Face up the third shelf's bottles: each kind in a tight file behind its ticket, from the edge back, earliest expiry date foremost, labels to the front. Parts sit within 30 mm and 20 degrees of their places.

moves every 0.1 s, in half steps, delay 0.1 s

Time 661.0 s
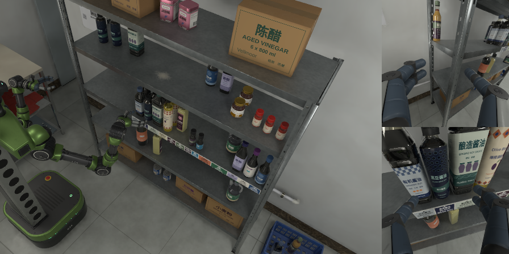C547 R442843585566534567571500430106t500438645i512561647m488561647e388905531 L276859674591508541541500409075t500546646i512455647m488455647e219932629

hold
hold
hold
R484496508t500505500i500496500m500496500
R469494518502498499500t500513500i500488500m500488500
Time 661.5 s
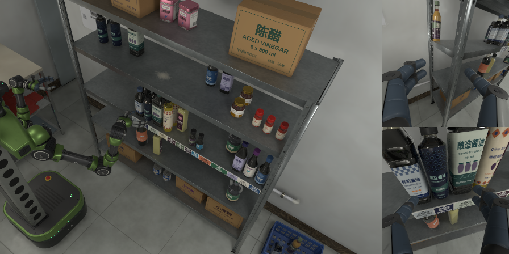C547 R442844585566534567571500430106t500438645i512561647m488561647e388905531 L277859673591508541541501409075t500546646i512455647m488455647e220932629

R439490539502494499500m500488500
R415486552502492499500t500505500i500497500m500497500
R395482566501490497500t500517500i500487500m500487500
R387480571502488496500t500505500i500497500m500497500
R383480574503488498500t500516499i500487500m500487500
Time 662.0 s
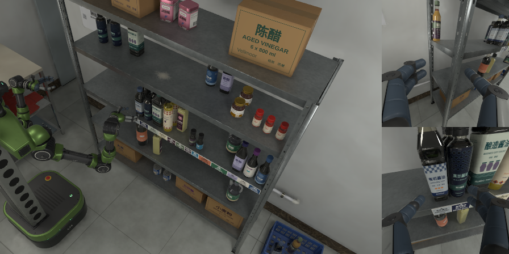C547 R427842595563533570574500433075t500455646i512547647m488547647e386906537 L277859673591508541541501409075t500546646i512455647m488455647e219932629

R382480575503488498500t500493500i500503500m500503500
R382480575503488498500
R382480575503488498500
R383482574503488498500t500496500
R382482572503488498500
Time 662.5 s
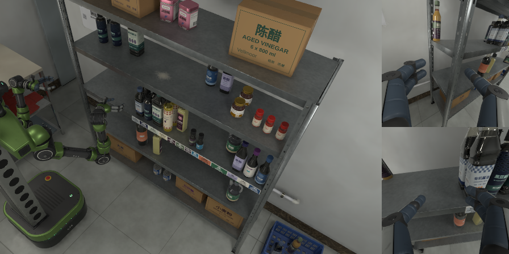C547 R402838611558530576580500439079t500452646i512547647m488547647e380906554 L277859673591508541541501409075t500546646i512455647m488455647e219932629

R382480572503488498500
R380480573503488498500
R382480575503488498500
R384482575503488498500
R394482579503488498500
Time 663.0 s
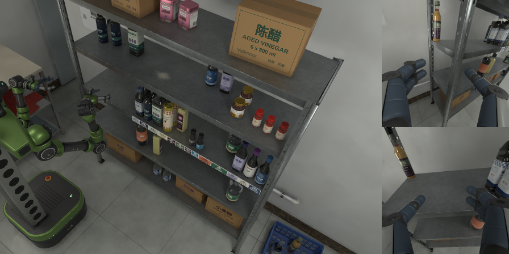C547 R377834628552528581584500446080t500451646i512548647m488548647e368904574 L277859674591508541541501409075t500546646i512455647m488455647e219932629

R407484584503490501500
R436488598503492501500
R462492612
R488496626
R503498633
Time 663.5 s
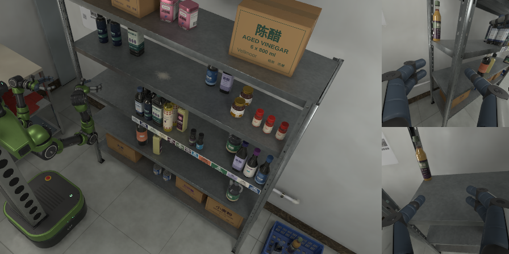C547 R362831652547526584587500451080t500451646i512548647m488548647e349902591 L277859674591508541541501409075t500546646i512455647m488455647e219932629

R511500635
R514500635
R515498637
R515498637
R515498637
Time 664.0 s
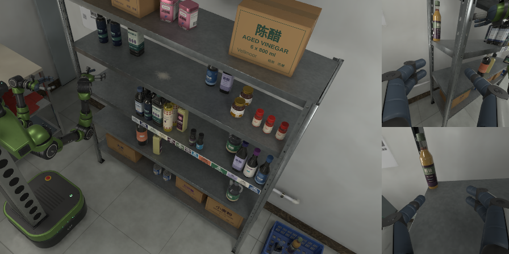C547 R364831678547527584587500451080t500451646i512548647m488548647e343898596 L277859674591508541541501409075t500546646i512455647m488455647e219932629

R514498635
R514498633
R513498624
R513498598
R510498568
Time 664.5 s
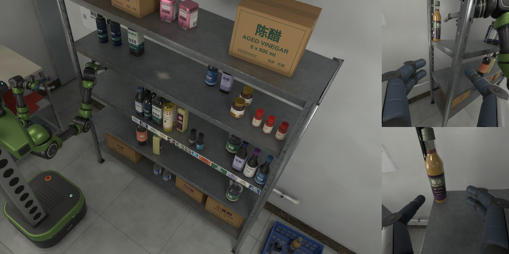C547 R366831707547527584587500451080t500451646i512548647m488548647e340888603 L277860674591508541541500409075t500546646i512455647m488455647e219932629

R506496534
R504498514
hold
hold
hold
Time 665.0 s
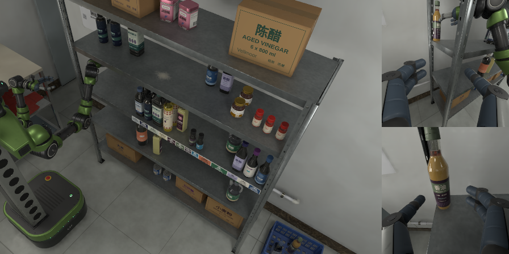C547 R367831714547526584587500451080t500451646i512548647m488548647e339883606 L277859674591508541541501409075t500546646i512455647m488455647e219932629

hold
hold
hold
R504498495
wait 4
R502498506
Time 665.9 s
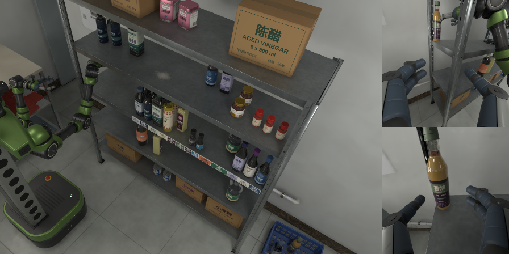C547 R367831714547526584587500451080t500451646i512548647m488548647e339883605 L277859674591508541541501409075t500546646i512455647m488455647e219932629

R502498518
R507496539
R508498555
R512498562
R516498559
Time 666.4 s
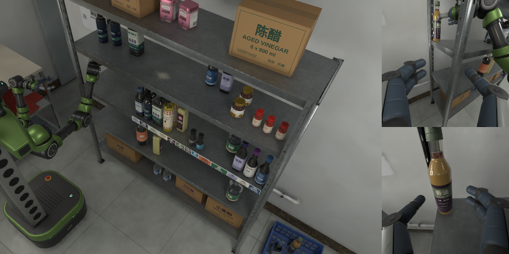C547 R368831721547526584587500451080t500451646i512548647m488548647e339879607 L277859674591508541541501409075t500546646i512455647m488455647e219932629

R522498550
R525498544
R524498539
R522498536
R518498527
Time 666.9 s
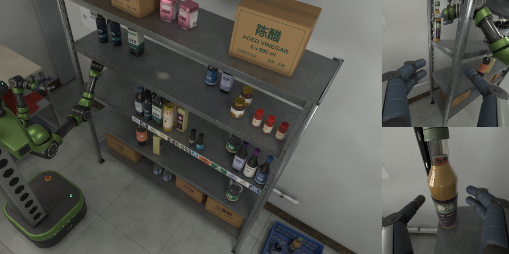C547 R373831733547526584587500451080t500451646i512548647m488548647e341866610 L277859674591508541541501409075t500546646i512455647m488455647e219932629

R512498518499498498500
hold
hold
hold
Rt500504500i500496500m500496500
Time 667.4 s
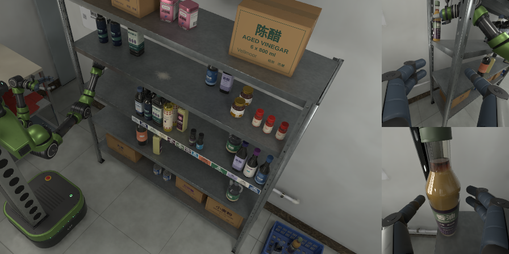C547 R375831736546526585588499452080t500451646i512548647m488548647e341861610 L277859674591508541541501409075t500546646i512455647m488455647e219932629

Rt500505500m500495500
Rt500505500i500496500
Rt500505500i500495500m500495500
Rt500505500i500495500m500495500
Rt500505500i500495500m500495500
Rt500505500i500495500m500495500
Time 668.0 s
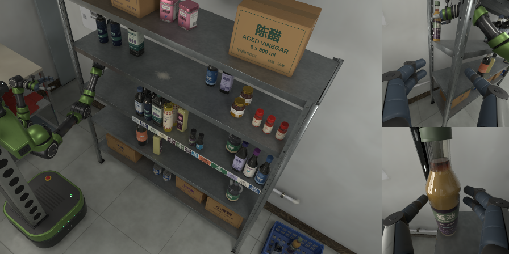C547 R375831736546526585588499452065t500459646i512541647m488541647e341861610 L277859674591508541541501409075t500546646i512455647m488455647e219932629

Rt500505500i500495500m500495500
Rt500499500i500495500m500495500
R502498496t500499500i500495500m500495500
Ri500495500m500495500
Ri500495500m500495500
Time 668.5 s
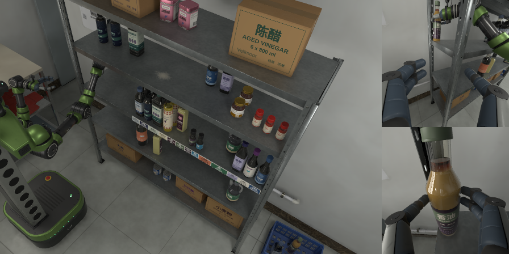C547 R375831736546526585588499452058t500460646i512536647m488535647e341861610 L277859674591508541541500409075t500546646i512455647m488455647e219932629

Ri500499500m500499500
Rt500514498i500491498m500491498
Rt500528493i500481495m500481495
Rt500537488i500473492m500473492
Rt500535488
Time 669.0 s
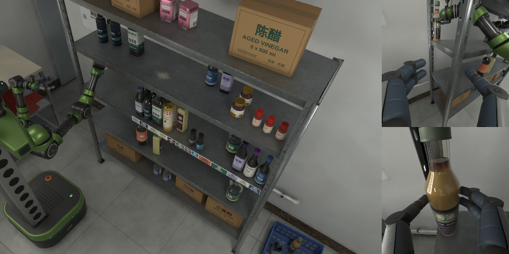C547 R375831736546526585588499452053t500462645i512533647m488532646e341861610 L277860674591508541541500409075t500546646i512455647m488455647e219932629

R499492496t500535488i500471491m500471491
R499488496
R499478496
R501468494
R500464493
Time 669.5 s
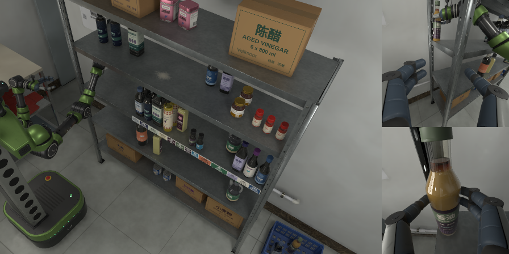C547 R375831736546527584588499452052t500463645i512533647m488532646e341861610 L277860674591508541541500409075t500546646i512455647m488455647e219932629

R500470493
R498480494
R499488496
hold
hold
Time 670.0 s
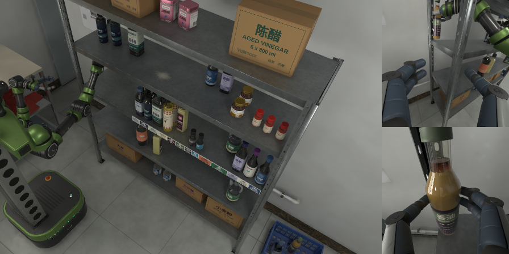C547 R375827736546527584588499452052t500463645i512533647m488532646e341857611 L277860674591508541541500409075t500546646i512455647m488455647e219932629

hold
hold
hold
R498492494
hold
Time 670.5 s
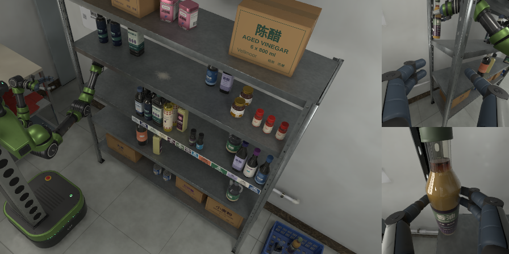C547 R375826736546526585588499452052t500463645i512533647m488532646e341857611 L277860674591508541541500409075t500546646i512455647m488455647e219932629

hold
hold
hold
R496496486
R490496478
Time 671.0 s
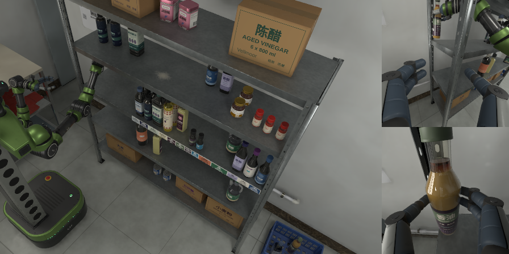C547 R375826736546526585588499452052t500463645i512533647m488532646e341857611 L277860674591508541541500409075t500546646i512455647m488455647e219932629

R480496460503500501500
R473496446
R470496431
R472496422
R480496417
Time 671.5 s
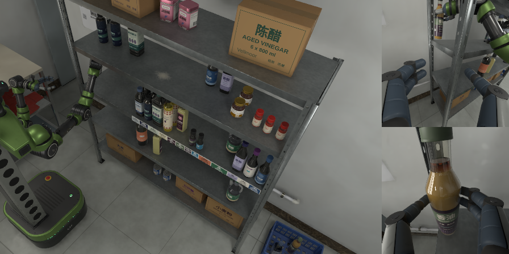C547 R371826728546526585588500452052t500463645i512533647m488532646e340867610 L277860674591508541541500409075t500546646i512455647m488455647e219932629

R486496415
R492496413
R495496414
R495496414
R495496414
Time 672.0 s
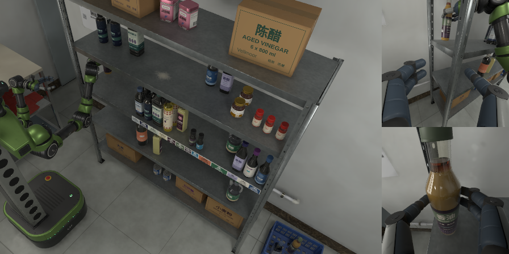C547 R367826711546525585588500452052t500463645i512533647m488532646e341880606 L277860674591508541541500409075t500546646i512455647m488455647e219932629

R495496414500502500500
R494496412
R492496413
R494498415
R494496415
